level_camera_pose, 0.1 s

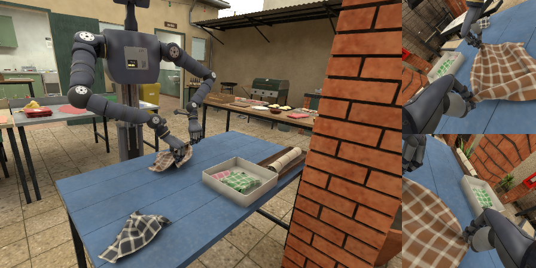R -96 449 918, 3 100 -1, 100 -3 -8, 0, tips 14 41 123, 22 48 125, 4 49 125, -13 47 122, -28 48 109. L -33 445 1146, 1 100 -3, -26 3 96, 0, tips 15 -37 125, 22 -50 126, 6 -49 125, -13 -47 122, -28 -49 109. Base. Camera 529, 1 32 95, 100 -4 0
R476612479503600499600497492000t500500500i500500500m500500500r500500500l500500500 L492611536501600497474503596000t500500500i500500500m500500500r500500500l500500500 B500500500

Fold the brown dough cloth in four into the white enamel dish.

R475608479502600500600498491000t506535480i496478488m501487493 L491607535501600498461502592000t506458477i497524488m498511494
